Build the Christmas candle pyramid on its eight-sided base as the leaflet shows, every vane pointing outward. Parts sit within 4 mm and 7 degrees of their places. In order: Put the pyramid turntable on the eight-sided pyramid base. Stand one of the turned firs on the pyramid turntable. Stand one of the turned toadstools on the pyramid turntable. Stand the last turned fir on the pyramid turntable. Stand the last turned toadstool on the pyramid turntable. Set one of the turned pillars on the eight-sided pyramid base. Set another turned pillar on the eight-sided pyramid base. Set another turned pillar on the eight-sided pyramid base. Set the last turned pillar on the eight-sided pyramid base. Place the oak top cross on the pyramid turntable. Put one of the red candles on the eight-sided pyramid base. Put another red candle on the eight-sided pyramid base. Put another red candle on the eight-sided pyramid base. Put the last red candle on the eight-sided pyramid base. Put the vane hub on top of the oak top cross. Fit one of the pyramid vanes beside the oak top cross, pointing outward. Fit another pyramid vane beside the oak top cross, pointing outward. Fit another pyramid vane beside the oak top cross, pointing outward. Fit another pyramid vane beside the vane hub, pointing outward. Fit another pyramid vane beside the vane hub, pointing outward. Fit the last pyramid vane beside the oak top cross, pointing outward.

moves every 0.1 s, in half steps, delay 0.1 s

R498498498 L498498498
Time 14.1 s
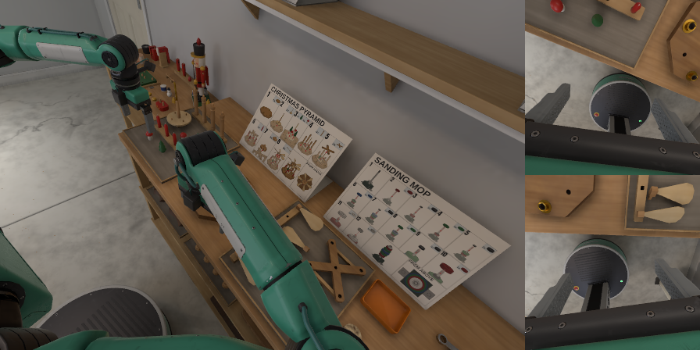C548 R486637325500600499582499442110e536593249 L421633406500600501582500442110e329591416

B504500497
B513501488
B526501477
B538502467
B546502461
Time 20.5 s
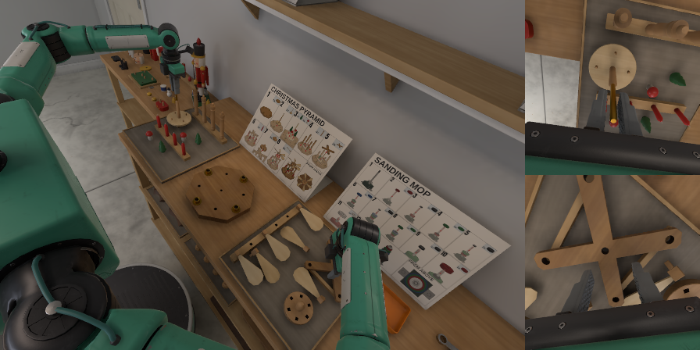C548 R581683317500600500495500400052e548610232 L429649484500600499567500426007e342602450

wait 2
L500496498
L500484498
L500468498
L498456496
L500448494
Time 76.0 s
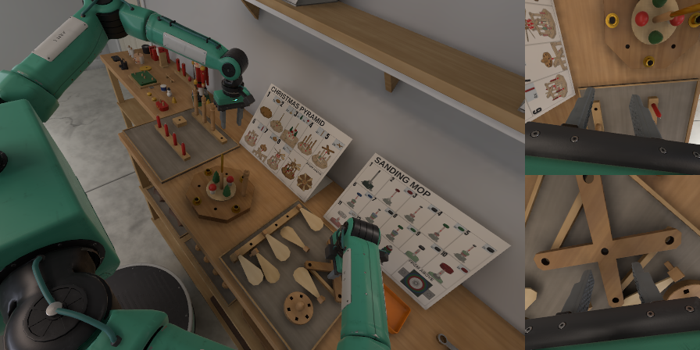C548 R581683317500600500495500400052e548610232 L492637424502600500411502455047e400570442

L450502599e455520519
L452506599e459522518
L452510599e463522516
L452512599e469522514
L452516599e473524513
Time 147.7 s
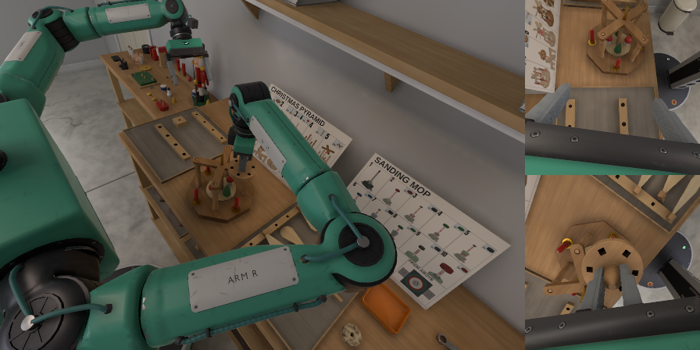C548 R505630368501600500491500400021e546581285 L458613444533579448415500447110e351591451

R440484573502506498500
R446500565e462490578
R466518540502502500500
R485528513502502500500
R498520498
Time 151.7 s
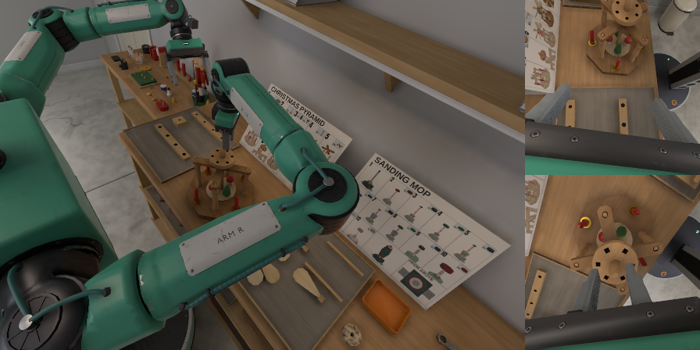C548 R496627385501600499481500402035e539579302 L458613444533579448415500447110e352591451

R595550479502526500500
R591558479500526502500
R591558479500526502500
R591560479502526500500
R591560479502524500500
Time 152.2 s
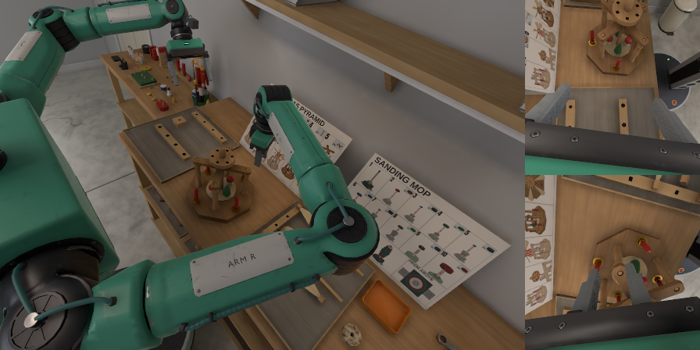C548 R522640380498600500457499410035e546587290 L458613444533579448415500447110e352591451

R591560477502524502500
R591560477502526502500
R591558479502526500500e507526478
R587560479502524500500
R583562481502522500500
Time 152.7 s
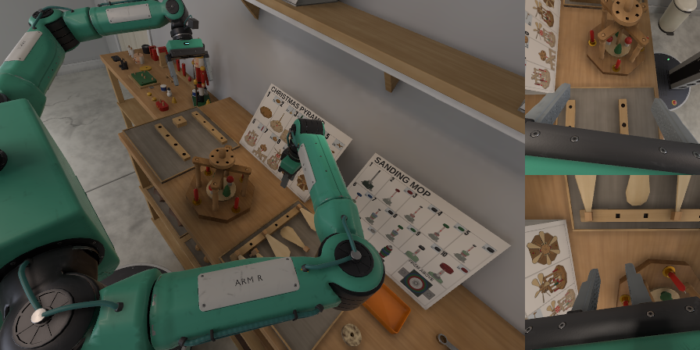C548 R547656375497600502437499422035e550596281 L458613444533579448415500447110e352591451

R569572484502518500500
R547578491502514500500
R526572493500508500500
R510554497
R500530498
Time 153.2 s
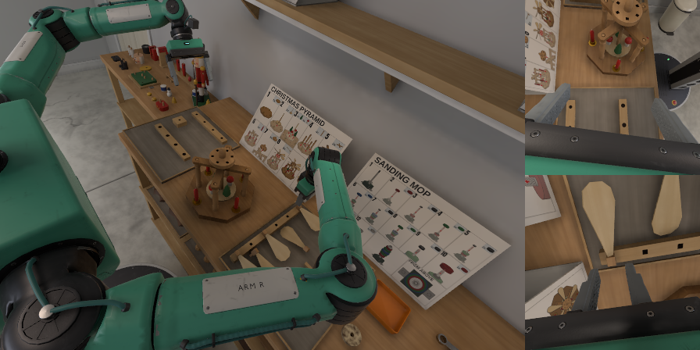C548 R563676372496600503426499433035e551605279 L459613444533579448415500447110e352591451

R498512500
hold
R498498498
hold
R498504498502502500500
R498516498
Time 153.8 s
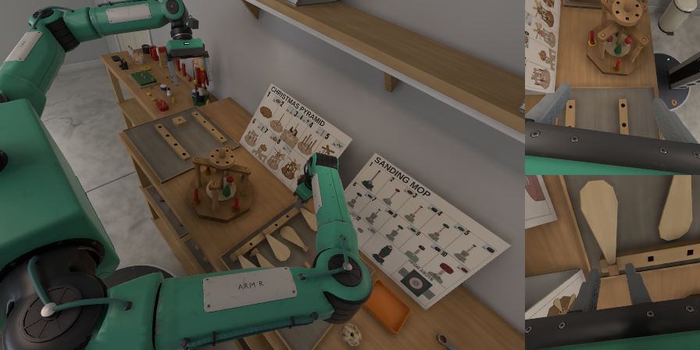C548 R563680372496600503426499432035e550608279 L458613444533579448415500447110e352591451

R498524498502500498500
R498526498
R498520498
hold
hold
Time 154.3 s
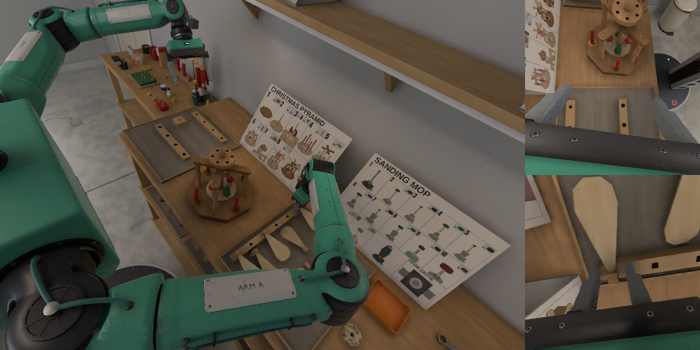C548 R563686372497600504426501433035e550610279 L458613444533579448415500447110e352591451

R498498498500500500466
hold
hold
hold
R500496498
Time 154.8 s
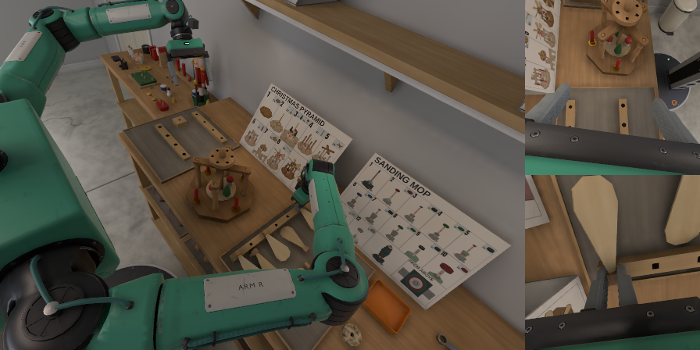C548 R563686372497600504426501433013e550611279 L458613444533579448415500447110e352591451

R500486498
R498472498
R498458498
R496448500500498500500
R488440501500494500500
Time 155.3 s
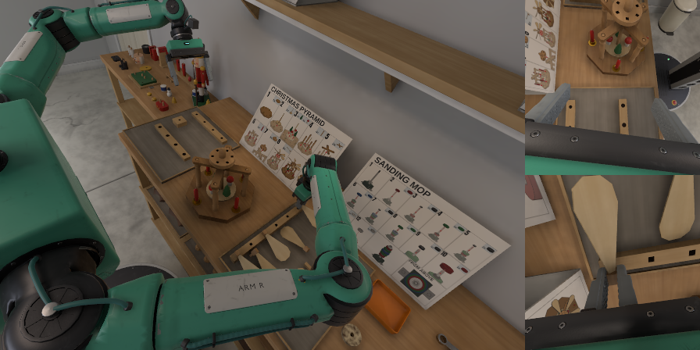C548 R563680372497600504426501433013e551608279 L458613444533579448415500447110e352591451

R478436503500490500500
R460432506498484500500
R443432509498476500500e495462514
R429434514498470498500 Le504496500
R419434515498466500500e493466526 L498496498
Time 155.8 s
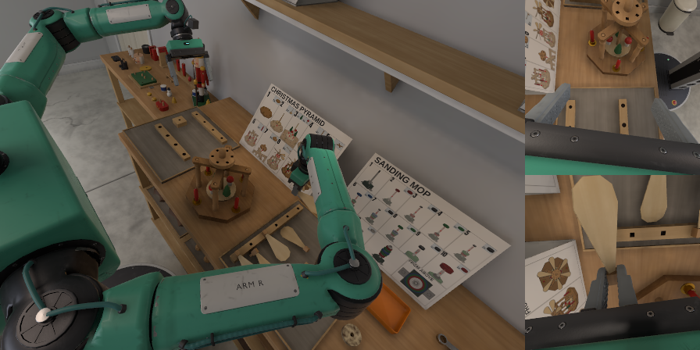C548 R553663374497600503437501422013e550600279 L458613444533579448415500447110e352592451

R417434517498464500500e492476528
R417438515498464500500e490480532
R419434517498464498500e486468537
R417436515498466498500
R417434515500466498500
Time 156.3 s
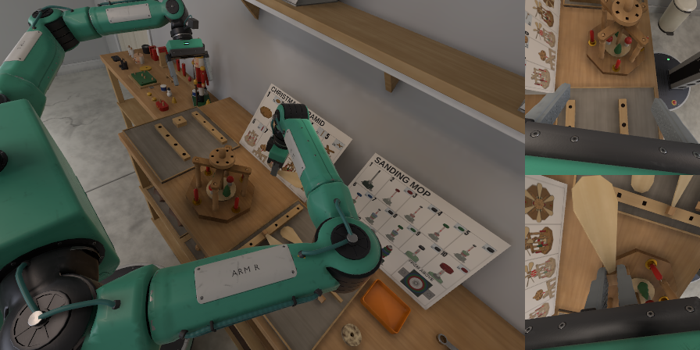C548 R531645379498600500466500406013e548591286 L458613444532579448415500447110e352591451

R417436515500464498500
R417440515498464500500
R415446515498464500500
R413474515500464498500
R417500511500468498500
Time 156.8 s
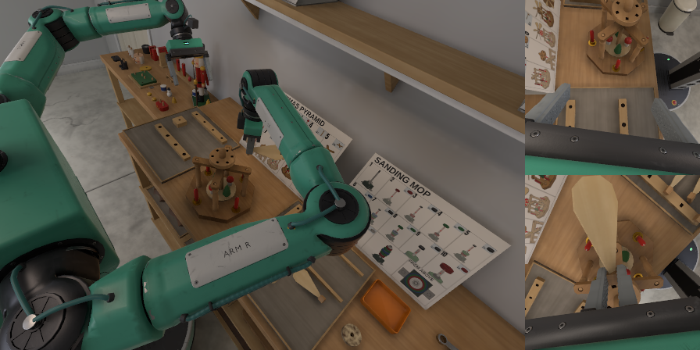C548 R510631384500600499496499400013e543582297 L458613444533579448415500447110e352591451

R444522507500478500500
R476528501500490500500
R494520498
hold
R500500498502500500500
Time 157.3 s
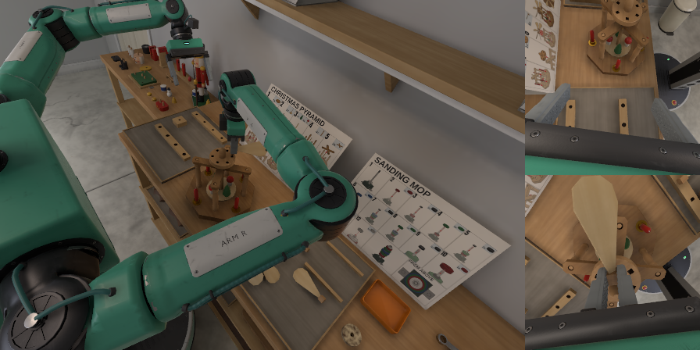C548 R498635386501600499513499401013e540584304 L458613444532579448415500447110e352591451

hold
R500498496
R500502496500500502500
R500506498502502504500
R500510498502502504500
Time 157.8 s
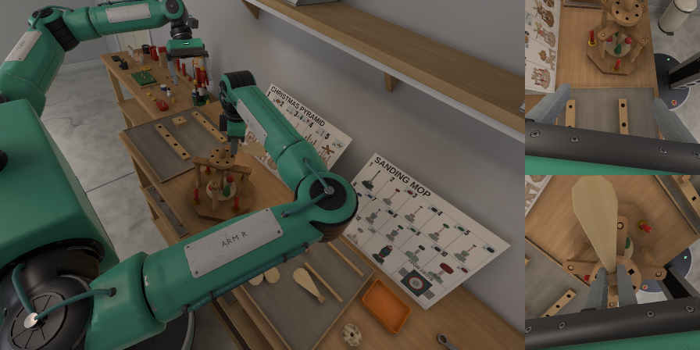C548 R498636386500600499513499401013e540584304 L458613444533579448415500447110e352591451

R500512496
R498514496e500502502
R498514498
R498512498
R500512496
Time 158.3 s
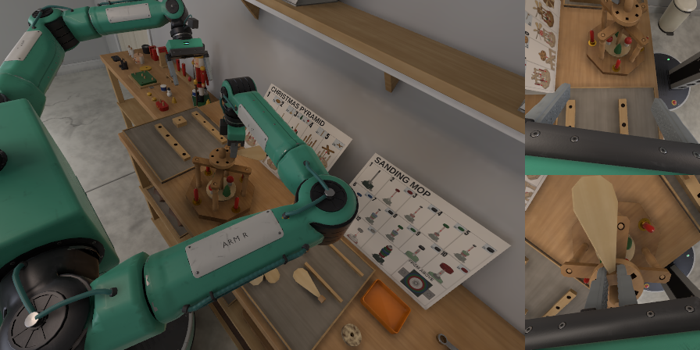C548 R498640386499600500512500401013e541585303 L458613444533579448415500447110e352590451

hold
L500498496
hold
hold
R500498498500500500510
R500500498500500500508
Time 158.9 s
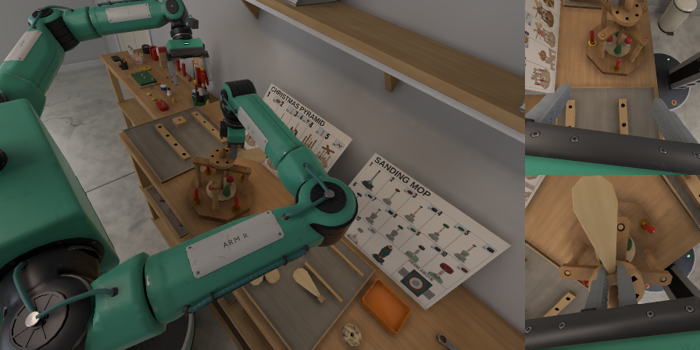C548 R498641386499600500512500401013e541586303 L458613444533579448415500447110e352591451

hold
hold
R500488496
R500474496
R502456492500500500504
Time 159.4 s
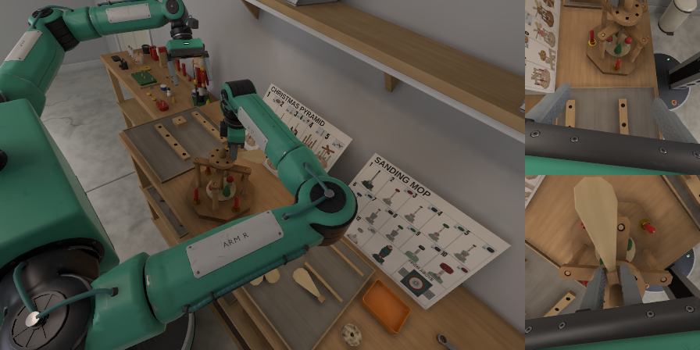C548 R498640386498600500512500401021e541586303 L458613444533579448415500447110e352591451

R509438484
R522446465500498498500
R540482438500496498500
R551514419500494498500
R555532413500496498500
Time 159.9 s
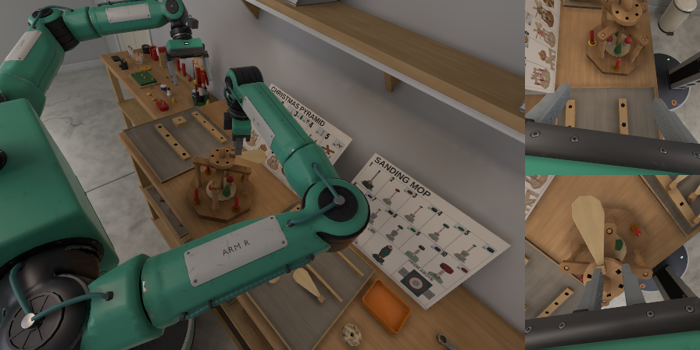C548 R503630379500600500514500401025e543582295 L458613444533579448415500447110e352591451

R555540413498496498500e527522413
R553542415498496496500
R553542415498494496500
R553542415500494498500
R555542413500496498500
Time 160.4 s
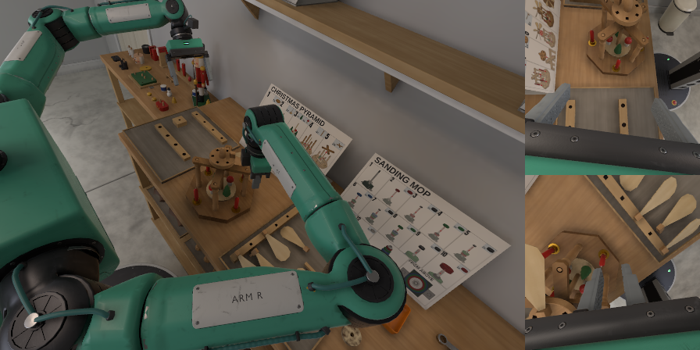C548 R517640356502600499518499402025e550588270 L458613444533579448415500447110e352591451

R555542413498496496500
R555540415498494496500e495518410
R553542415
R555540417500494496500
R557542417498490494500
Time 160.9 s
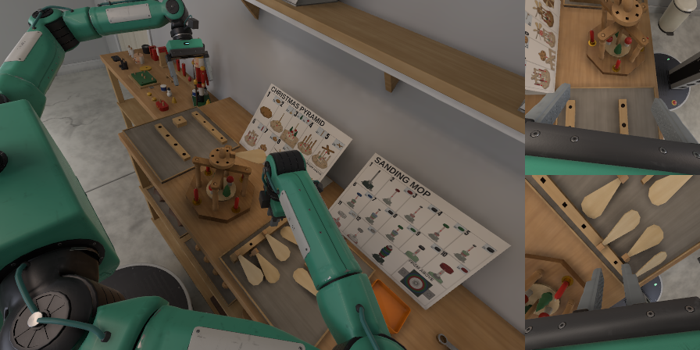C548 R532652334504600499523498403025e550595243 L458613444533579448415500447110e352591451

R559542417498488492500
R561540421499486490500
R564538423501480488500
R568540426501476488500e466510424
R570540426501476486500
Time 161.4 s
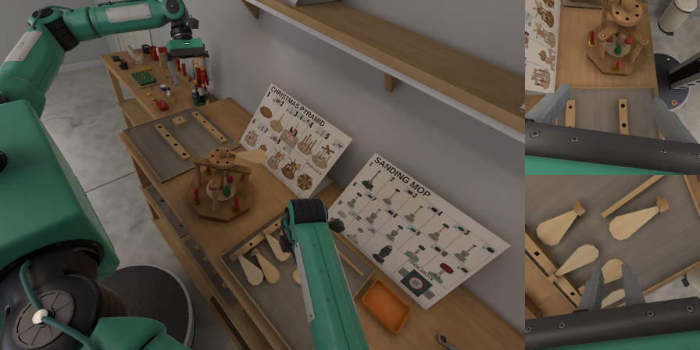C548 R548664313511599500535496406025e543602219 L458613444533579448415500447110e352591451

R570538428501474484500
R566544436503474484500
R559552449503478486500
R544552466503486490500
R527544485
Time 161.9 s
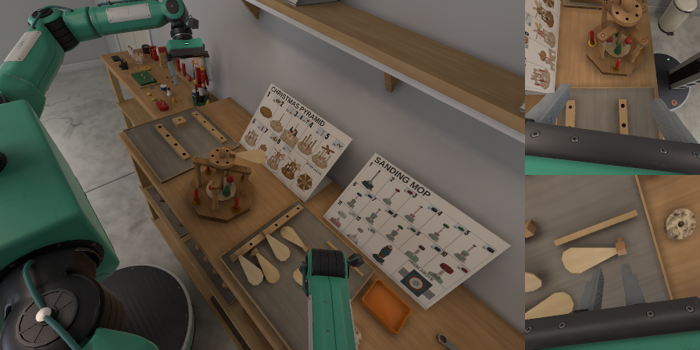C548 R567676295523597506555492417025e534605203 L458613443533579448415500447110e352591451

R510528497500498498500
R502510500
hold
hold
hold
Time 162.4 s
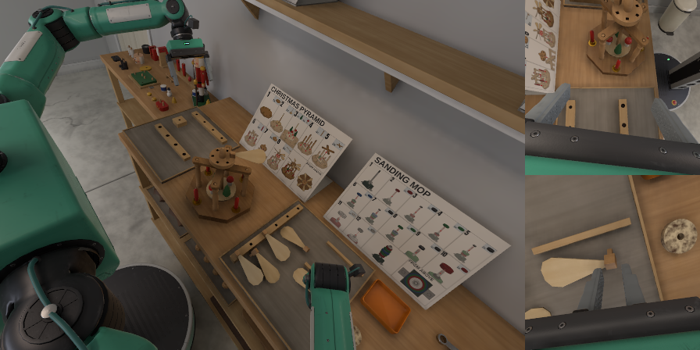C548 R570683293525597508557492418025e533607202 L459613444532579448415500447110e352591451

hold
hold
R496498504
hold
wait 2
R502500502488498505500
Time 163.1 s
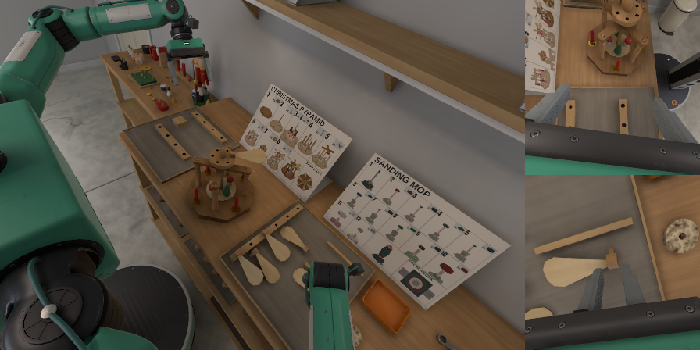C548 R570683294525597508557492418025e534607202 L459613444532579448415500447110e352591451

R504504504475498509500
R506512504477498509500
R504520500486498505500
R502514498
R500504498498500500500
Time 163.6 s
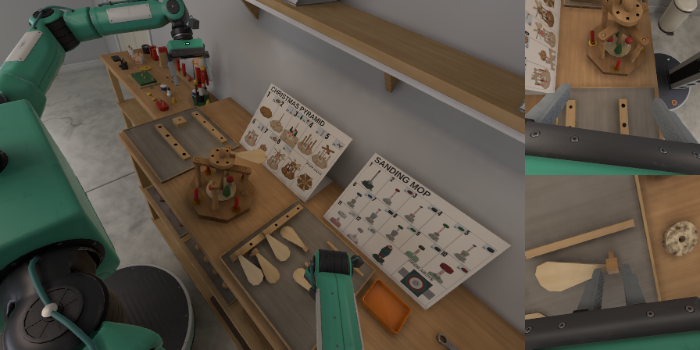C548 R571686295519598494559483421025e539607211 L459613444532579448415500447110e352591451

hold
hold
R498498500500500500475
hold
hold
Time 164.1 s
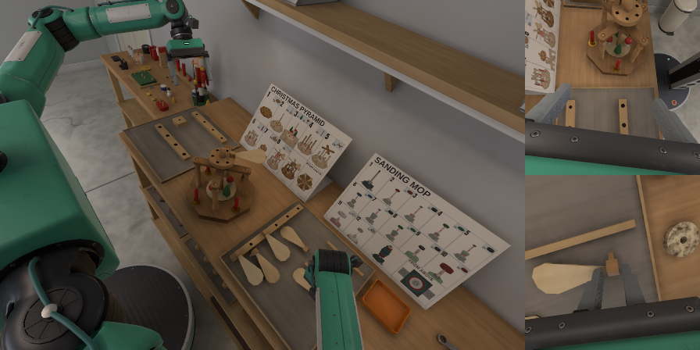C548 R572687295519598493559483421020e539607211 L458613444532579448415500447110e352591451

hold
R498496498
R498484498
R498468500e502488502
R496452504500502500500e502484502
R490442507500504502500e504486504
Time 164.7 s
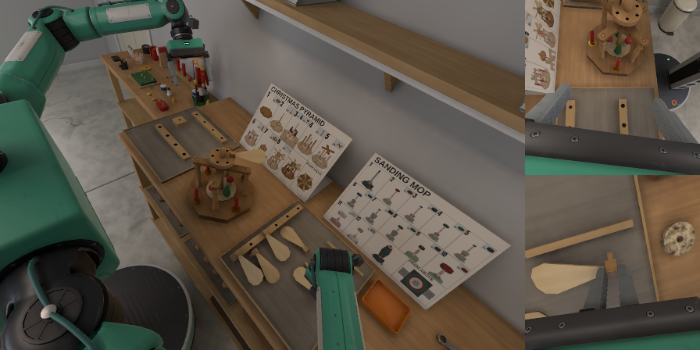C548 R572683294519598493559483421015e539606211 L459613444532579448415500447110e352591451

R481436517498506504500e507486514
R472430530498510508500
R457434548495516512500
R442440561495520514500
R436444571495524516500
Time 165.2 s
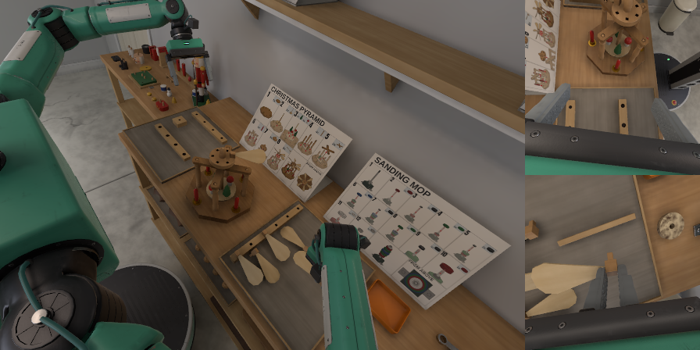C548 R566667301513599490554484417015e542602216 L458613443532579448415500447110e352590451

R432446574495526518500e531478584
R430446576497526518500e527476586
R430446576499526518500e521478583
R430448574499526518500e516478579
R432446576499526518500
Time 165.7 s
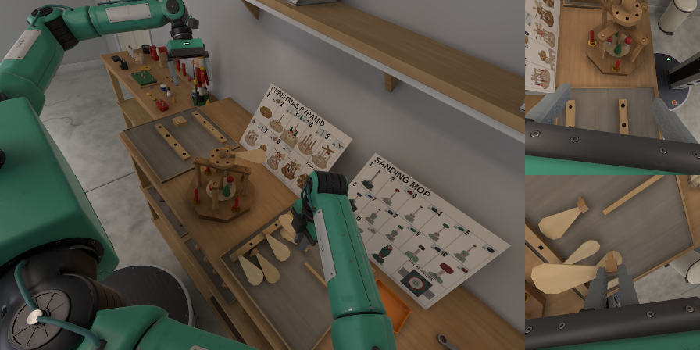C548 R548652321495599485535487407015e549596237 L458613444532579448415500447110e352590451

R431448578501526520500
R431450580503526520500
R431454580503526518500
R429454580503526518500e500480574
R429456582503526518500
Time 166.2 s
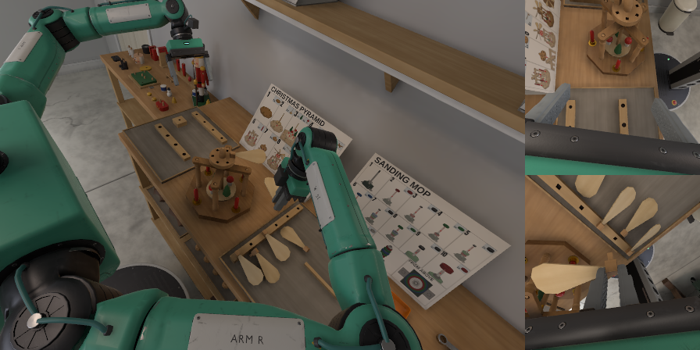C548 R530639343475596488513491401015e551592257 L458613444533579448415500447110e352591451

R431456584505528518500
R431460584507528518500
R431460586507528518500
R433460586507528516500e488488563
R433462586509528517500e487488561
